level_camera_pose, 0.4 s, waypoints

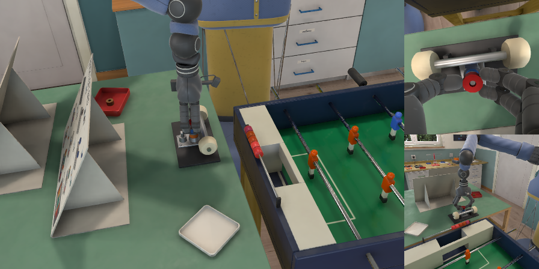R -74 749 954, 0 100 -1, -4 -1 -100, 24, tips 0 -25 158, 15 21 161, -15 22 160. Base. Camera 1576, -4 64 77, 100 6 0
R482687488500600499496499400024t500500500i500500500m500500500 B500500500

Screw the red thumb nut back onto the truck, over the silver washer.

R481688488501600500515500401032t500497500i500506500m500504500
